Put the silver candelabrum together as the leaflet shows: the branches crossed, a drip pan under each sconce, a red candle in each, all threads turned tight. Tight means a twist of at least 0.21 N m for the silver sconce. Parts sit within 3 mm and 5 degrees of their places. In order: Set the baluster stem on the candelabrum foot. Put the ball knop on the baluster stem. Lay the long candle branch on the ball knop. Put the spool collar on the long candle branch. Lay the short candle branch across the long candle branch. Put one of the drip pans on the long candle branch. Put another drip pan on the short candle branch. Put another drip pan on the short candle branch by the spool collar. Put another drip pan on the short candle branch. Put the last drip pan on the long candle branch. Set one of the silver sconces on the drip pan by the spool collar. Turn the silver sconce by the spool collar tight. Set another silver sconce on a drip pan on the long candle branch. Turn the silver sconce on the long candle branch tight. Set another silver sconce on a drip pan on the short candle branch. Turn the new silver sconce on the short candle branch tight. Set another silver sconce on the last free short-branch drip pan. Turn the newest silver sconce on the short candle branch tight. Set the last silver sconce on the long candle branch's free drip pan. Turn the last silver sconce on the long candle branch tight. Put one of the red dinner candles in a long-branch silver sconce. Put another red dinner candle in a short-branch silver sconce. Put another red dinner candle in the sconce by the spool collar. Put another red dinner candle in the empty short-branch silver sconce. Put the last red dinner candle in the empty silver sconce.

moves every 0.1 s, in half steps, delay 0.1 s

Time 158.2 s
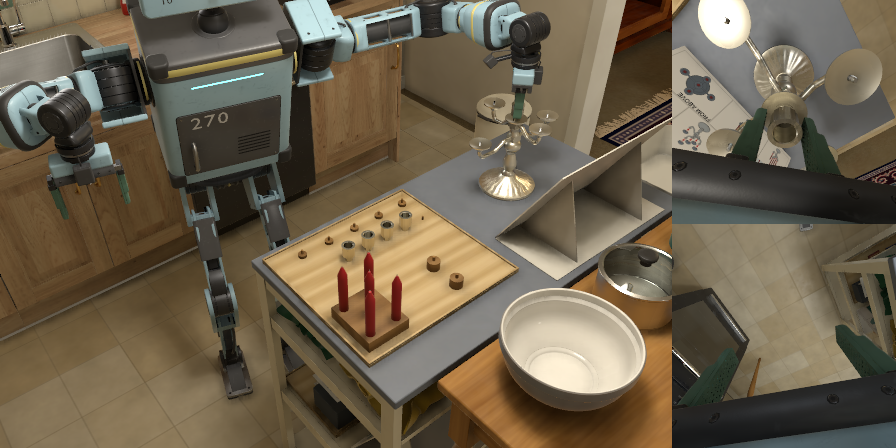C539 R372700512500600500593500538110e302661541 L605712620500600500501500600039e556671678

L500500500498388500500
L500500500498388500500
L500500500500388500500
L500500500500388500500
L500500500500388500500
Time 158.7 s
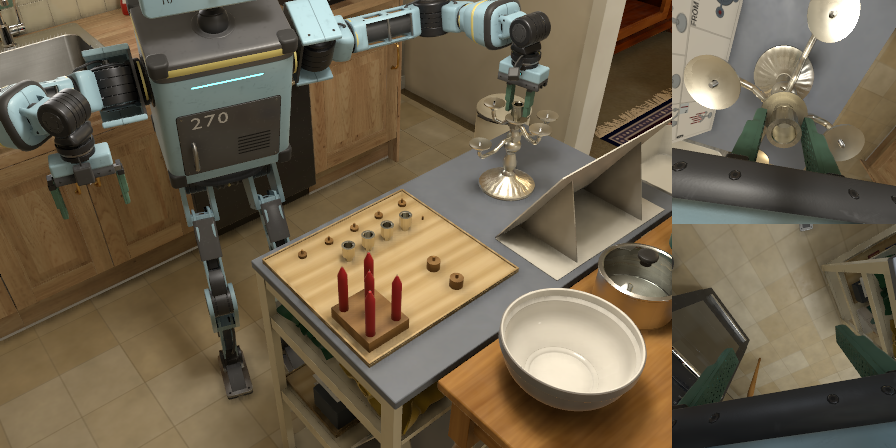C539 R372700512500600500593500538110e302661541 L605712620500600499414500552039e555671678

L500500500500388500500
L500500500500394500500e504508500
L500500500500406500500
L500498498500438500500
hold
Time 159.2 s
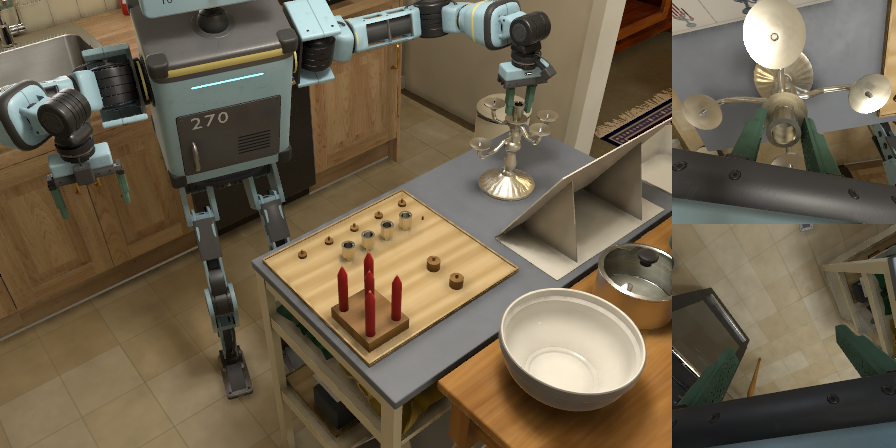C539 R372700512500600500593500538110e302661541 L605712620500600499405499468039e556672678

L500500500
L500500500500500500461
hold
hold
hold
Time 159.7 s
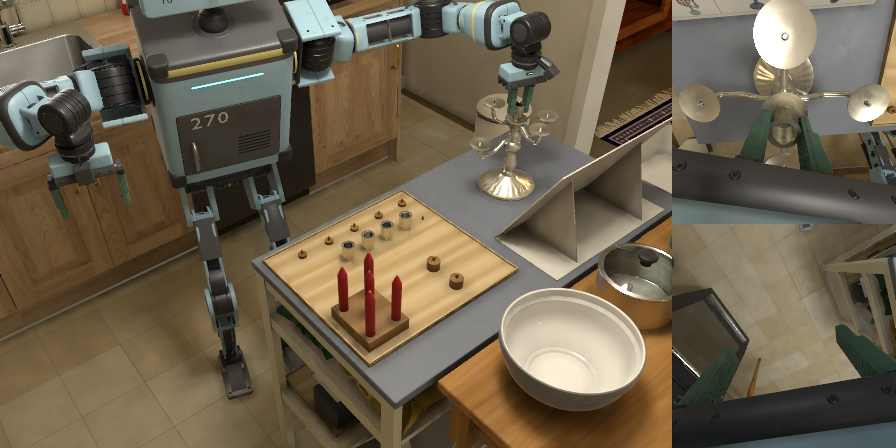C539 R372700512500600500593500538110e302661541 L605712620500600499406500466029e556672677

L500500500500504500500
L500500500500538500500
L500500500500582500500
L500500500500606500500
L500500500500612500500
L500500500500612500500
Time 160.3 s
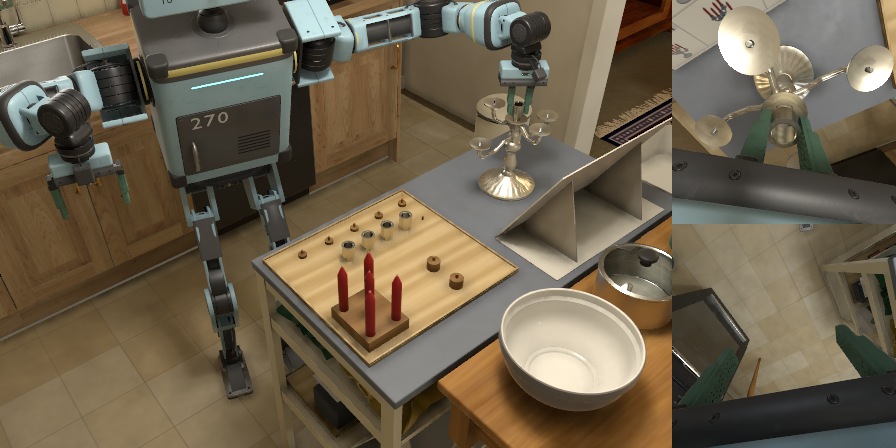C539 R372700512500600500593500538110e302661541 L605712620500600499403500526029e556671678

L500500500500612500500
L500500500500612500500
L500500500500612500500
L502500500500612500500
L502500500500612500500
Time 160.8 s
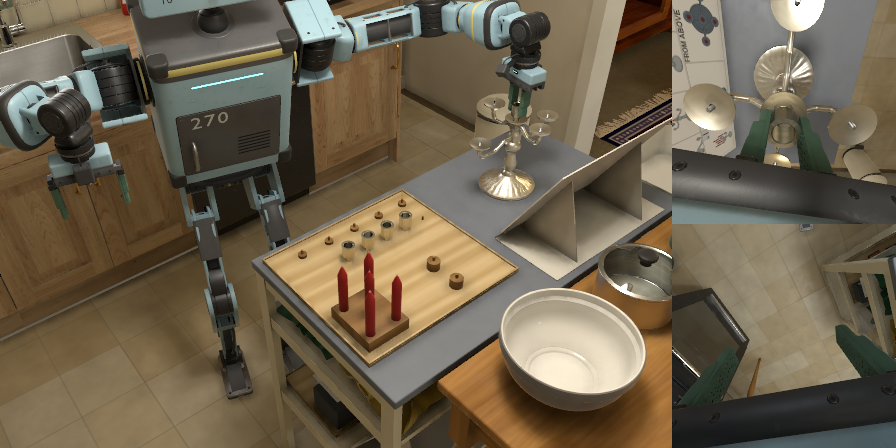C539 R372700512500600500593500538110e302661541 L605712620500600499474500596029e555671678

L502500500500612500500
L502500498500612500500
L502500498500612500500
L502500498500614500500
L502502498500614500500
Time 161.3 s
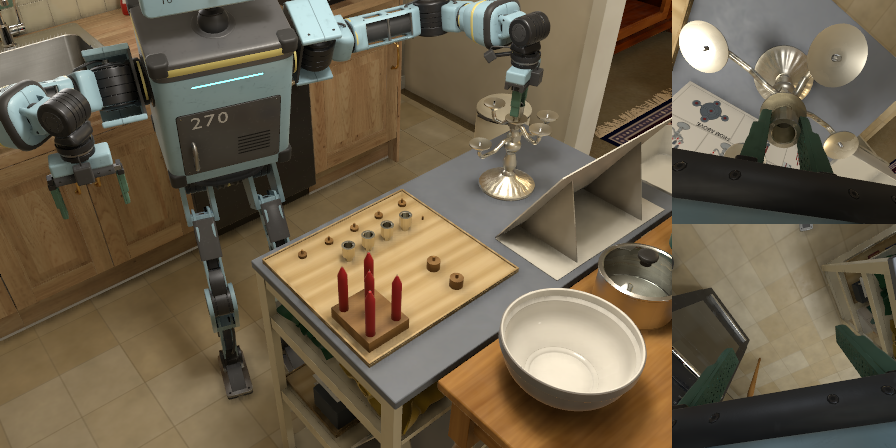C539 R372700512500600500593500538110e302661541 L605712620500600499570500572029e555671678

L500502498500612500500e504506498
L500502498500612500500
L500502496500614500500
L500502498500614500500
L500502496500612500500
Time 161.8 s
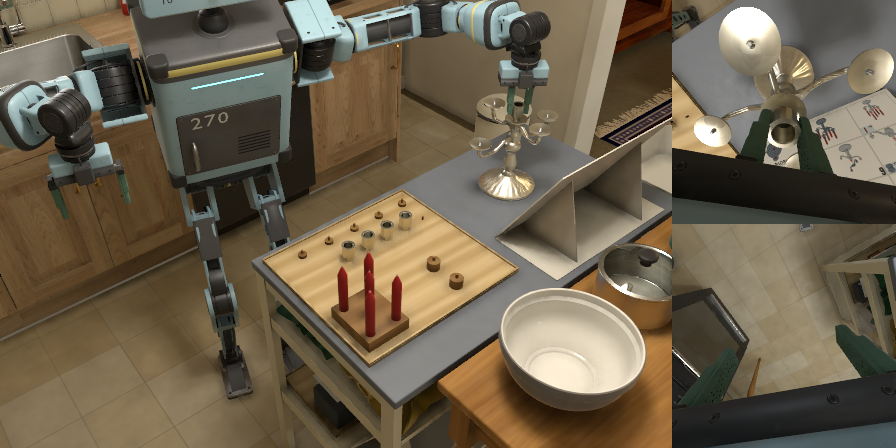C539 R372700512500600500593500538110e302661541 L605712620500600499597500475029e555671678

L500502498500612500500
L498502498500612500500
L498502498500582500500
L498502498500544500500
L498502498500524500500
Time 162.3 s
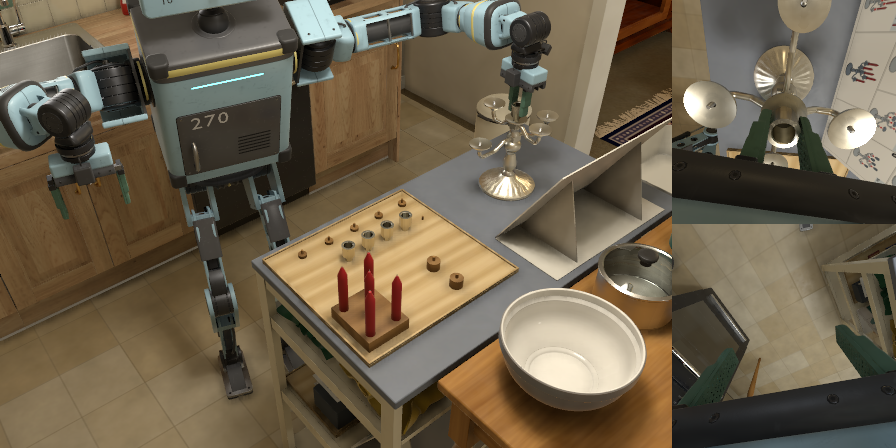C539 R372700512500600500593500538110e302661541 L605713620500600499544499410029e555671678

L500500500500490500500
hold
hold
hold
hold
L500500500500498500517
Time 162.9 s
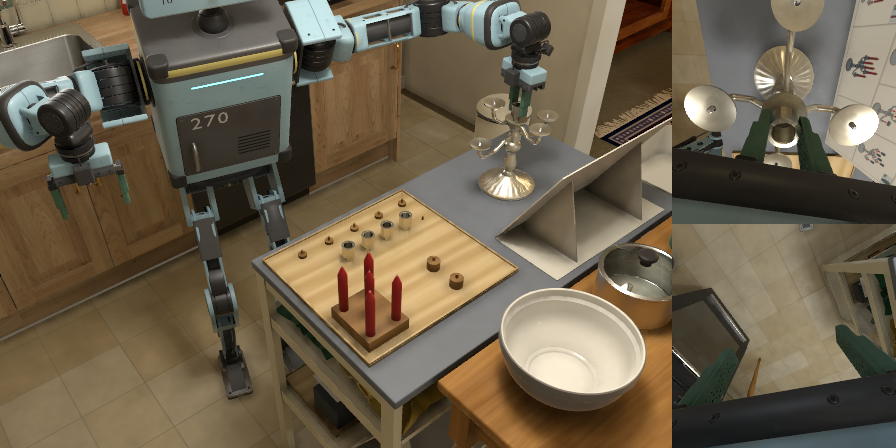C539 R372700512500600500593500538110e302661541 L605713620500600499545499411029e555671678

hold
hold
hold
hold
hold
L488484493500494500500
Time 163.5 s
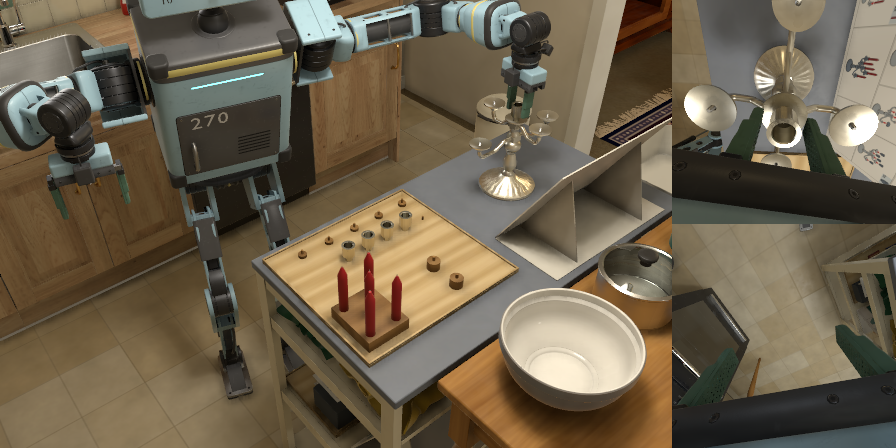C539 R372700512500600500593500538110e302661541 L605713620500600499546499411046e555671678

L473470482500486500500
L450478467500478500500
L429496452500474500500
L417510445500472500500
L415520445500472502500
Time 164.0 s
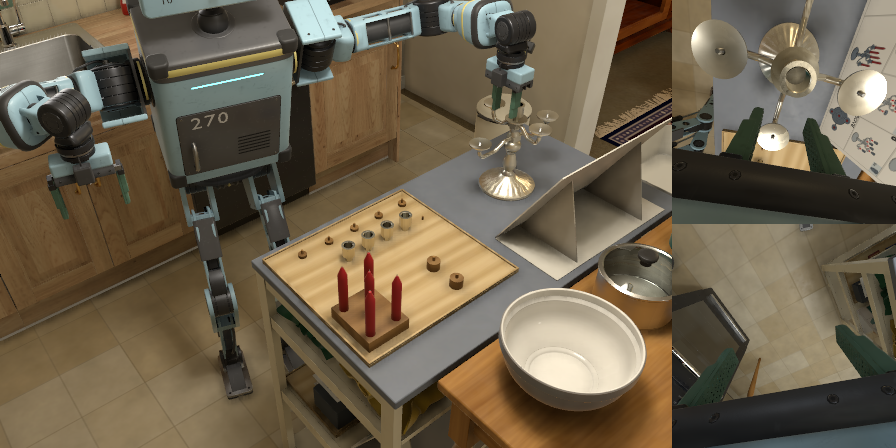C539 R372700512500600500593500538110e302661541 L593709612501600499560499420046e555671678

L417524445500472502500
L417524445500472502500
L417524445498470500500
L415526445498470500500
L415526445500472502500
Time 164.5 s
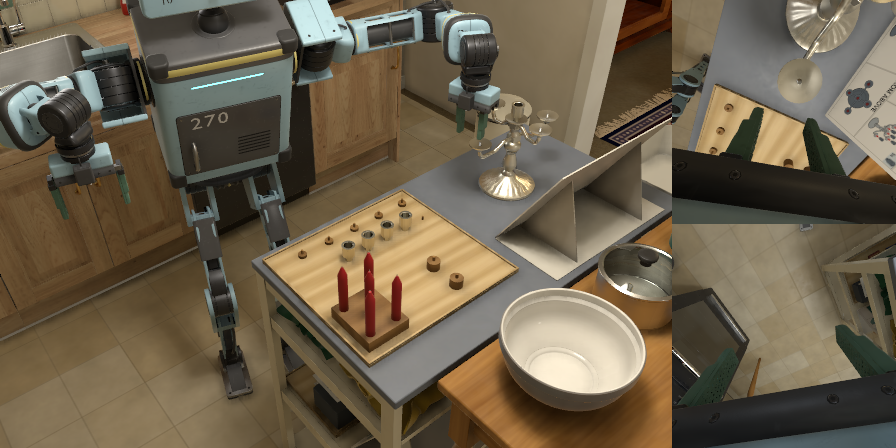C539 R372700512500600500593500538110e302661541 L570715597501600499579499439046e557673674

L417524445500472502500
L419524443500470500500
L417526445500470500500e510530437
L419534447500472502500e508528435
L423544450500472502500
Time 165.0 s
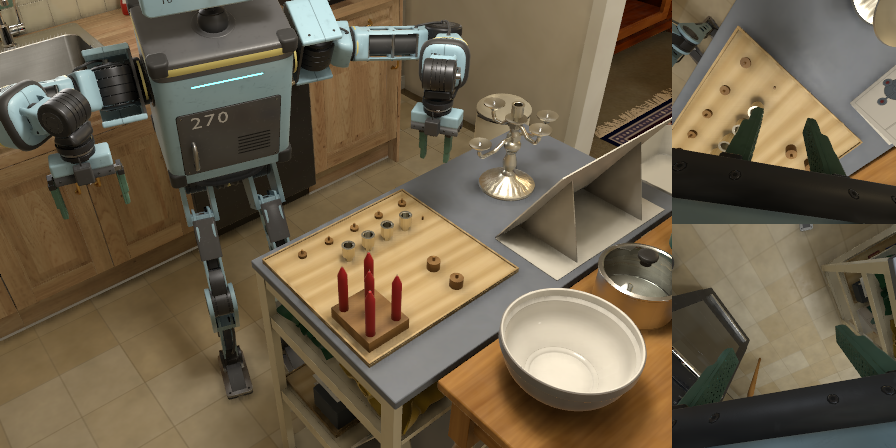C539 R372700512500600500593500538110e302661541 L545723581500600500594500465046e561682656

L435564458500470500500
L450574467498470500500
L465586478500474500500
L477584487500476500500
L488568495498480500500
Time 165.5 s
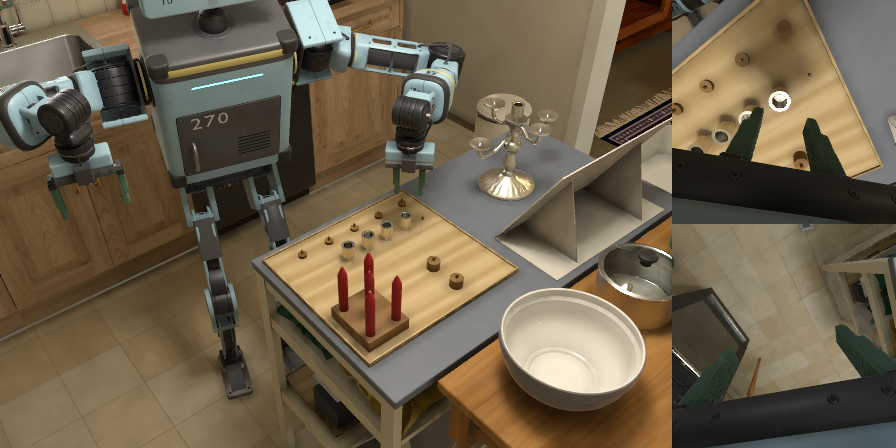C539 R372700512500600500593500538110e302662541 L533743573500600500600500490046e560693645

L496548498498486500500
L500526500
hold
hold
hold
L500516500
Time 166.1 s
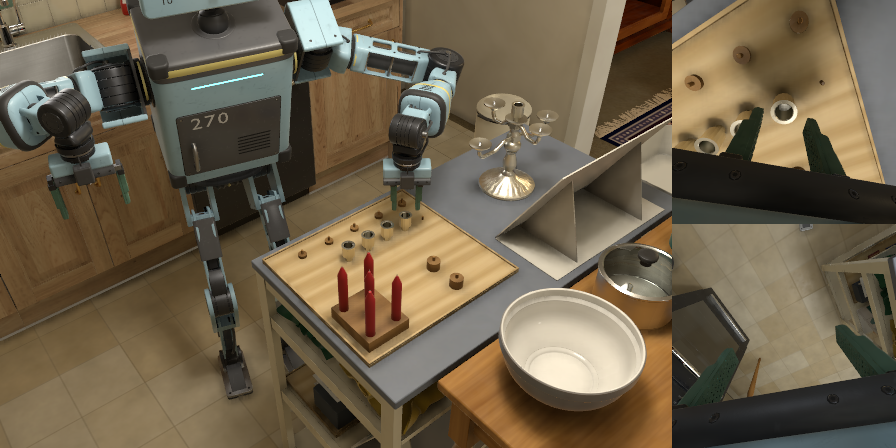C539 R372700512500600500593500538110e302662541 L533750573500600499600500496046e560695645

L500532500
L500542500500500502500
L500542500
L500536500500500500500
L500526500
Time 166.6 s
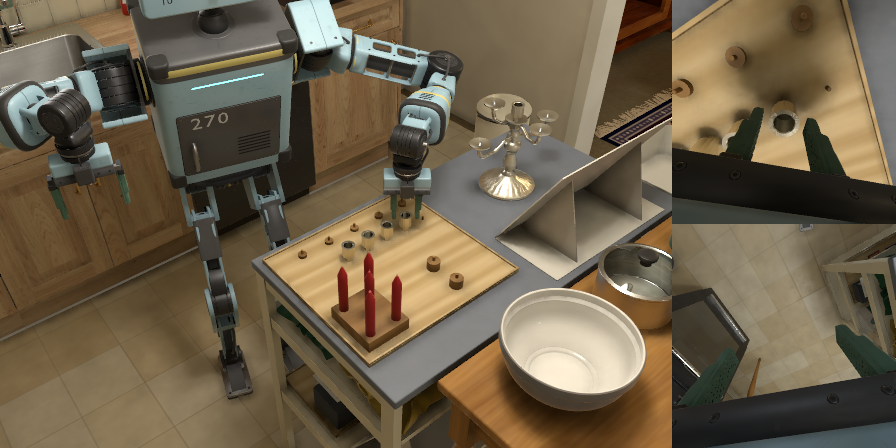C539 R372700512500600500593500538110e302662541 L533758573499600499600501496046e559698646

L500514500
hold
hold
L500500500500500500460
L500500500500500500460
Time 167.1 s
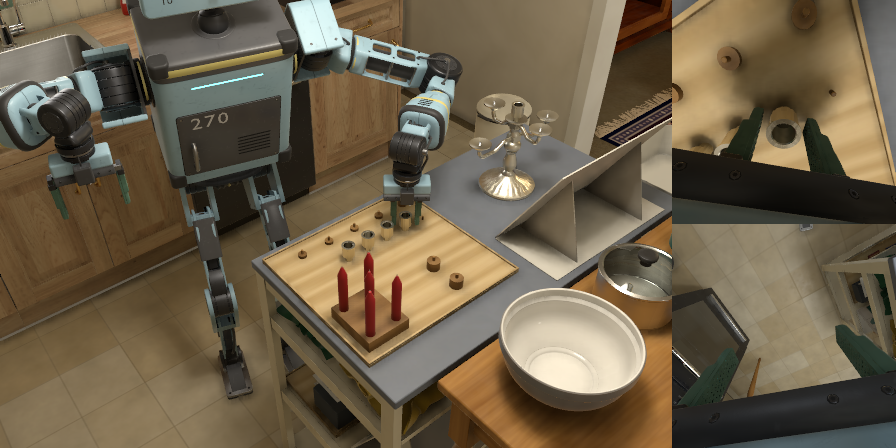C539 R372700512500600500593500538110e302662541 L533761573499600499600500496042e559699645

L500500500500500500460
L500500500500500500470
hold
hold
L500484500
L500464500500498500500
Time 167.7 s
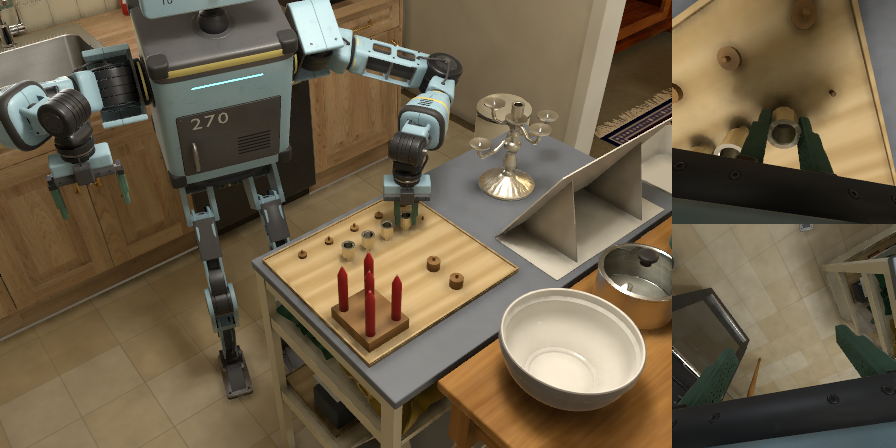C539 R372700512500600500593500538110e302662541 L533760573499600500600501496029e559699646

L502434500500490500500
L502410502500480500500
L508396504500474500500
L512394507502472500500e508460502
L521394511502472500500
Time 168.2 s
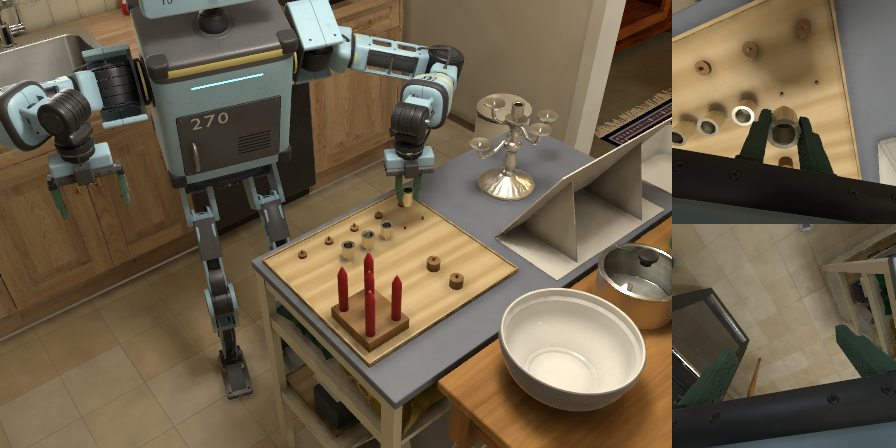C539 R372700512500600500593500538110e302662541 L534737574500600499599500514029e560691646

L527396516500472500500
L539404524500472502500
L552412533500472502500
L566428540500472500500
L577446548500474500500
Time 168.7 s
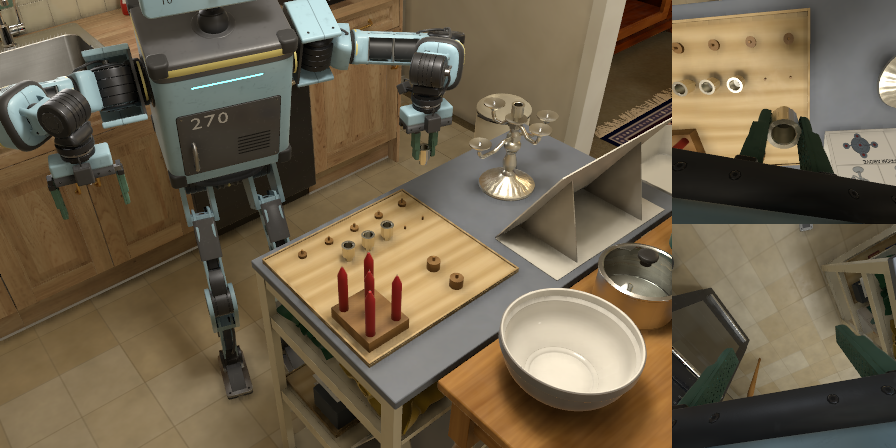C539 R372700512500600500593500538110e302662541 L546712581499600499592501539029e561681654

L585466555502474500500
L590480561502472500500
L588486565500472498500
L584486569500472498500
L578486576500472498500
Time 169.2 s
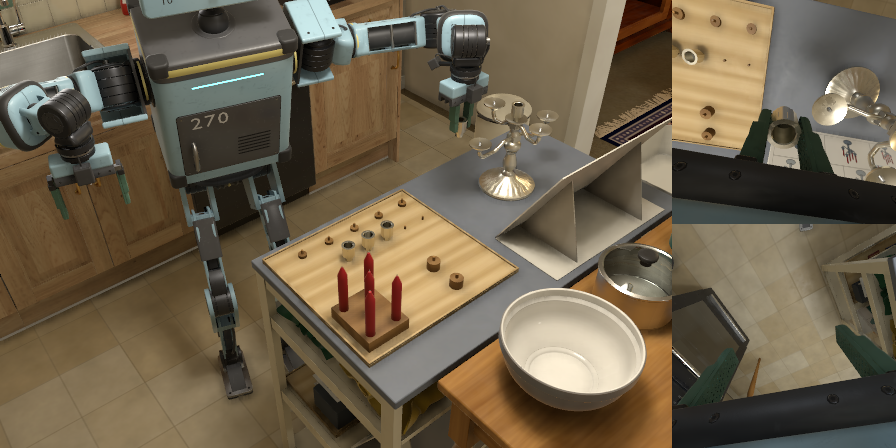C539 R372700512500600500593500538110e302662541 L569706598499600499579501561029e558674671

L575488578500472500500
L569488582500474500500
L565488586500474500500e475478552
L559488593502472500500
L557488593502472500500
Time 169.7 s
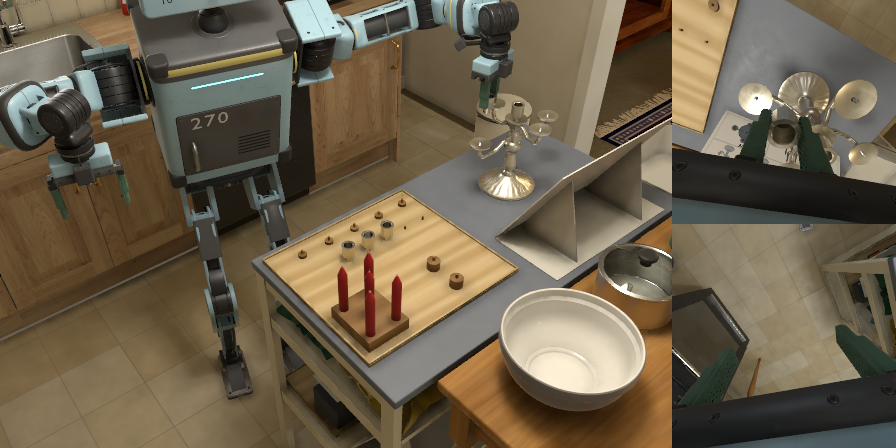C539 R372700512500600500593499538110e302661541 L588703620499600499561501579029e551667686

L557490593502472498500
L561488589500472498500
L571488578500472500500
L582488563500474500500
L594488533502474498500
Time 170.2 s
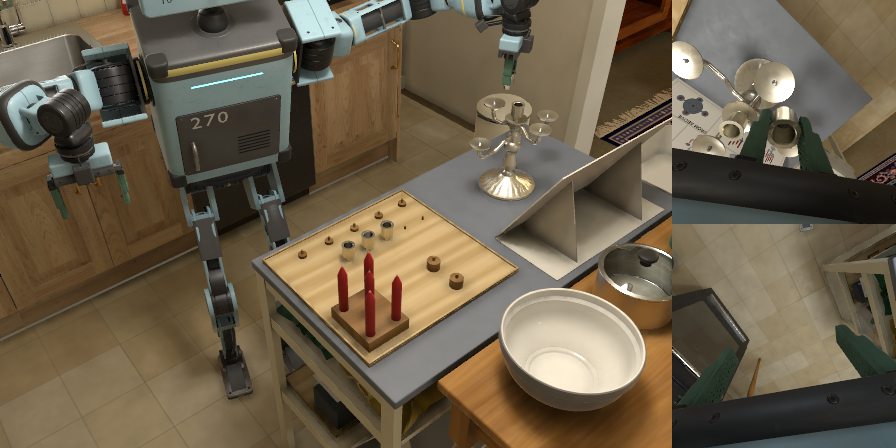C539 R371700512500600500593499538110e302661541 L604700641499600499540502591029e548664691

L598490502502474498500
L589506479502476498500
L578518467502478498500
L566534466502478500500e533532382
L550556469502478500500
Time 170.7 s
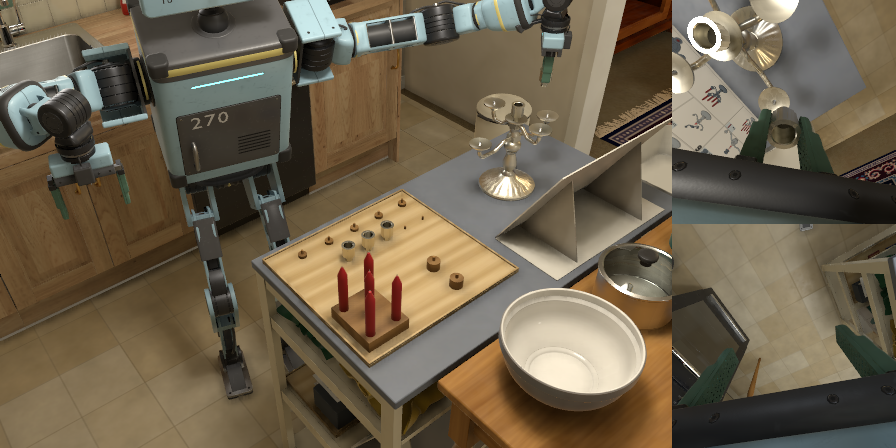C539 R372700512500600500593500538110e302661541 L629703639499600498517502599029e560675662

L537564480502480498500
L519560489502484498500
L508542496500488498500
L502518498
hold
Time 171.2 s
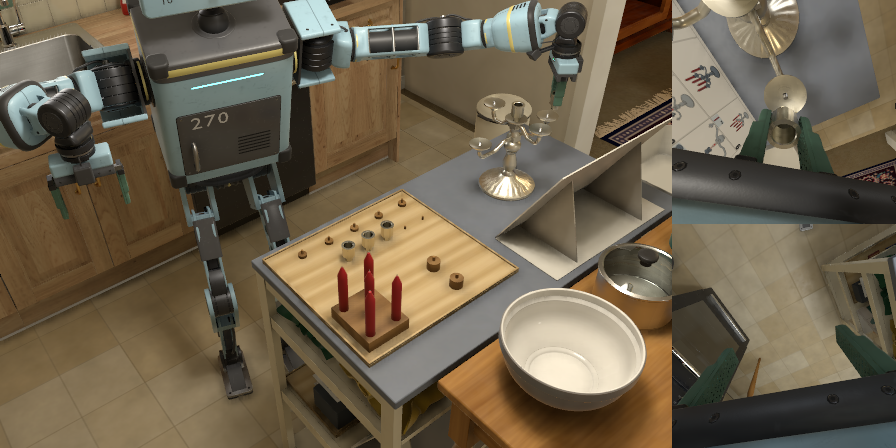C539 R372700512500600500593500538110e302661541 L634715636500600499504501600029e561677657

hold
L500500498
hold
hold
hold
L500500498
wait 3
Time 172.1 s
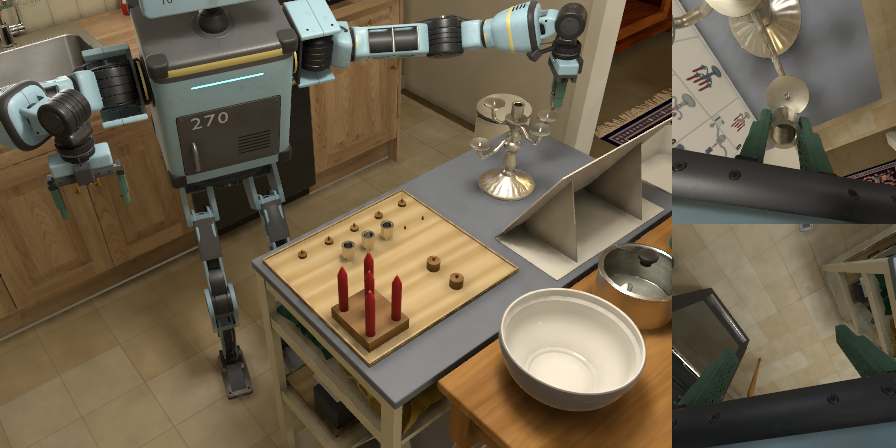C539 R372700512500600500593500538110e302661541 L634715636500600499504501600029e561678656

L500502500
L496504500
L492506502
L490506503
L490506501500500500500
L490504501
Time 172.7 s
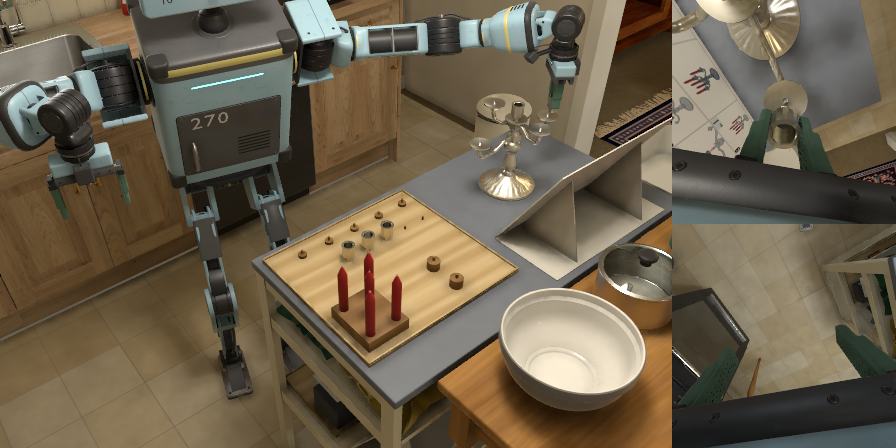C539 R372700512500600500593500538110e302661541 L632717636500600499504501600029e560678661

L490506501
L490506501
L494508500
L498510500
L500512498
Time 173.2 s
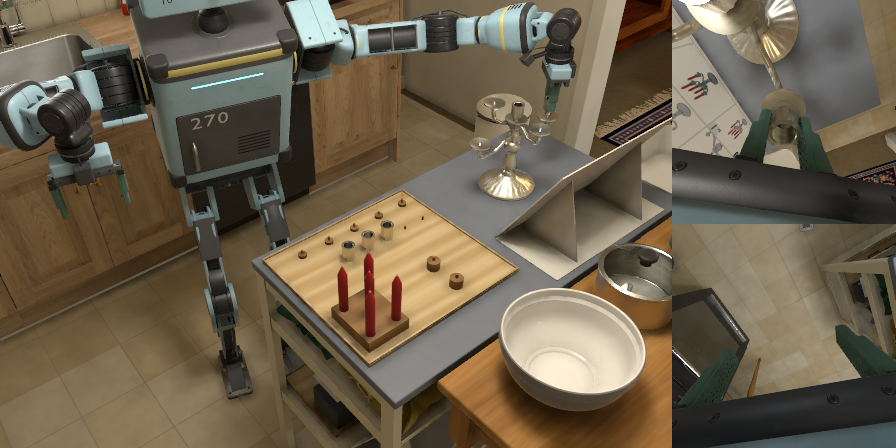C539 R372700512500600500593500538110e302661541 L630719636500600499504501600029e560678665

L500510500
L500510500
hold
hold
L500504498500544500500
